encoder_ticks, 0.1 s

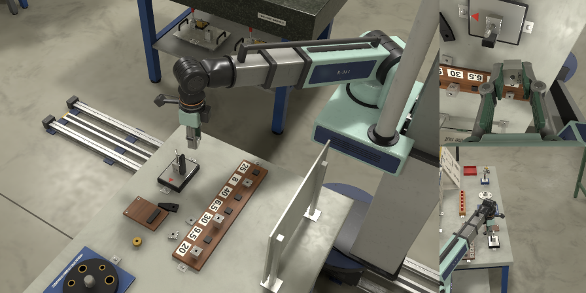R joints -56 102 79 79 0 -102 -140, 389 502 141, 0 0 -100, 27 -96 0, 24. Torso joints 607. Base. Camera -134 1178 1057, 36 -56 -74, -84 -54 -1
1411,3212,79,79,2048,886,459,24,607,0,0,2048

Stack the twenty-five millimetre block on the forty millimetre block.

1416,3236,104,104,2047,862,578,0,607,0,0,2048
